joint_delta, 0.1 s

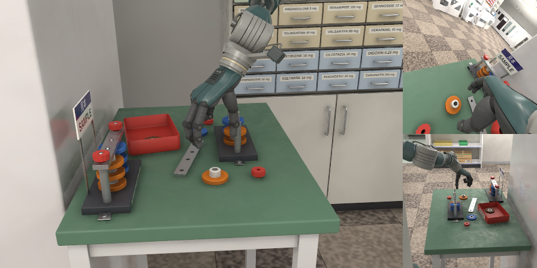R joints 74 12 -102 90 43 -52 59, 522 157 96, -2 -1 -100, 80 61 -2, 73, tips 15 3 125, 23 91 125, 7 91 125, -10 40 66, -21 39 59. Torso joints 825. Camera 452 920 406, 12 -92 -37, -99 -12 -3

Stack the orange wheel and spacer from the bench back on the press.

R463468480439463537513501t500500500i500501501m500500500r500500500l500500500
